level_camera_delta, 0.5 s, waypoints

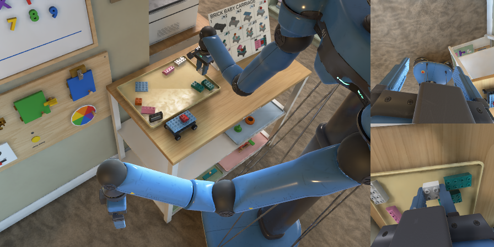R 174 1088 1178, 0 100 1, 68 1 -73, 31. L -126 924 365, 0 100 0, -16 0 99, 94. Base. Camera 1155, 7 79 60, 100 -8 0

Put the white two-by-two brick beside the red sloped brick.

R439465326499504500469 L500500499500500500500 B500500500
